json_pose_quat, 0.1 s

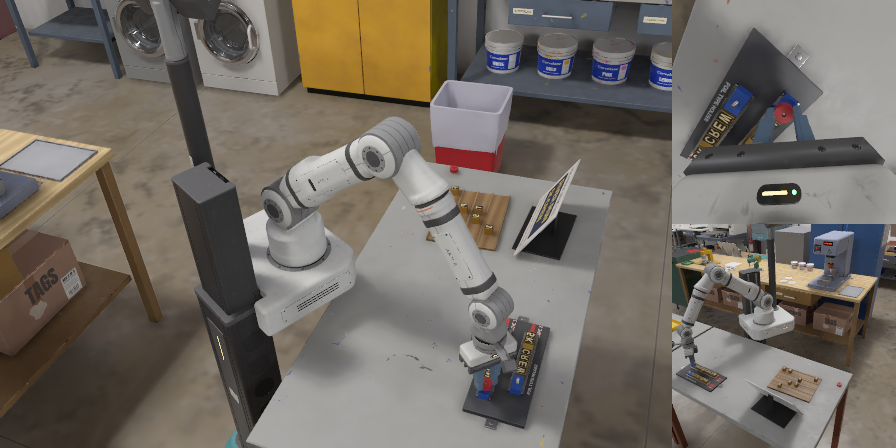R 162 -545 52, 0 0 -100, -96 28 0, 25. Base. Camera -589 -1168 1244, 44 66 -61, 79 -60 -9
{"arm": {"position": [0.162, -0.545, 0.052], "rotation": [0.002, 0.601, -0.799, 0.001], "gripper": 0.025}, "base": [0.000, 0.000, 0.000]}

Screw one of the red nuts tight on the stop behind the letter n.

{"arm": {"position": [0.162, -0.546, 0.051], "rotation": [0.002, 0.590, -0.807, 0.001], "gripper": 0.016}}
